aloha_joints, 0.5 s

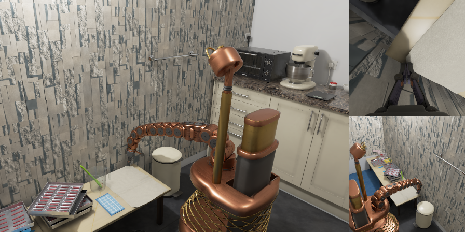R joints -12 33 0 2 6 20 -30, 789 188 18, 15 12 -98, -64 77 0, 1. Torso joints 289. Camera -800 1289 1196, 66 -66 -37, -69 -72 5
[-0.210, 0.582, -0.002, 0.042, 0.103, 0.351, -0.522, 0.01, 0.289]

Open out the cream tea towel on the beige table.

[-0.239, 0.501, -0.007, 0.125, 0.002, 0.287, -0.504, 0.00, 0.289]
